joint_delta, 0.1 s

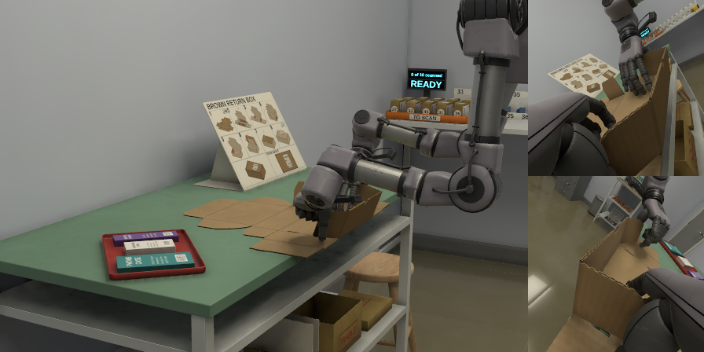R joints 11 -7 91 32 -98 -82, 444 -118 864, 2 3 -100, 2 100 3, 96, tips 15 -13 122, 26 106 124, 5 107 125, -16 106 122, -40 102 103. L joints -5 7 105 58 -68 -60, 431 141 879, 15 -35 -92, -52 77 -38, 33, tips 16 -13 118, 23 -77 115, 5 -44 73, -11 -40 64, -27 -38 58. Torso joints 568. Base. Camera -279 1768 1379, 46 -87 -21, -88 -47 0

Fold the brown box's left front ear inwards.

R493494481476513496493t503505501i500501500m500487504r500500500l500500501 L566481442523421445505t499503495i500494500m500500502r500500501l500500501 T499 B500500500
